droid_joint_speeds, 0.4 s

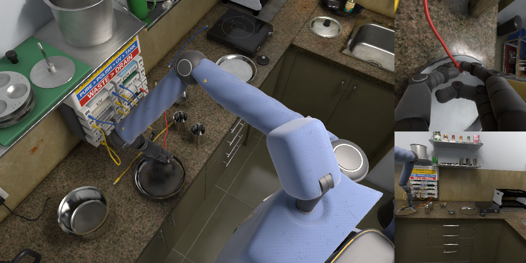R joints 96 -5 -139 79 -71 26 -33, 711 -49 46, -26 -44 -86, -88 -25 39, 0, tips 0 -13 169, 15 8 175, -15 -25 119. Torso joints 857. Base. Camera 9 381 1502, 41 -37 -83, -67 -75 0

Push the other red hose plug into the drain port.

[0.19, 0.28, 0.30, 0.42, 0.05, -0.29, 0.97, 1.00, 0.000, 0.000, 0.000, 0.000, 0.000, 0.000, 0.000, 0.000, 0.000, 0.000, 0.000, 0.000, 0.000]
